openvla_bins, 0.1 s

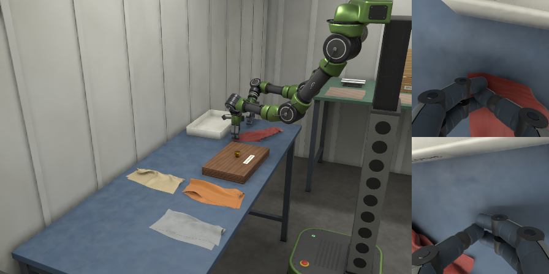R 263 -89 2330, -11 98 13, 39 -8 92, 0, tips 0 -5 143, 12 3 146, -12 4 146. L 172 2 2153, 0 93 37, 34 -35 88, 0, tips 0 1 143, 12 -1 145, -12 -1 145. Base. Camera 1690, -1 -93 -38

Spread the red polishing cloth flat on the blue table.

134 131 122 129 132 127 0 128 128 128 128 128 128 128 128 128 128 128 128 128 128 128 0 128 128 128 128 128 128 128 128 128 128 128 128
